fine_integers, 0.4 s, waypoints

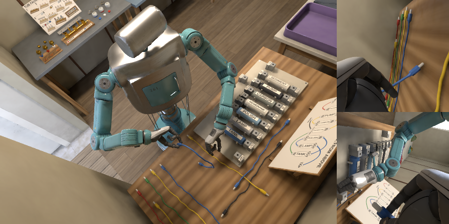R 465 -62 310, 72 44 -53, -52 85 0, 3, tips 15 34 124, 16 59 125, 6 45 62. L 520 97 86, 62 -10 -77, -9 97 -21, 17, tips 15 -24 124, 15 -69 126, 6 -43 74. Base. Camera 775 -72 1147, -50 4 -87, 42 89 -20
46536,-6187,31016,-5883,20683,3205,270,1512,3444,12407,1562,5942,12523,644,4486,6249,52036,9727,8571,-2056,24599,-2151,1671,1493,-2447,12393,1519,-6894,12555,614,-4342,7412,0,0,0

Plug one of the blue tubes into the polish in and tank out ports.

46539,-6199,31024,-5882,20679,3203,0,1641,5001,11884,1843,4432,11970,640,4486,6237,51352,3133,8189,-3365,27150,-2378,1691,1482,-2427,12394,1515,-6976,12530,608,-4339,7419,7,0,0
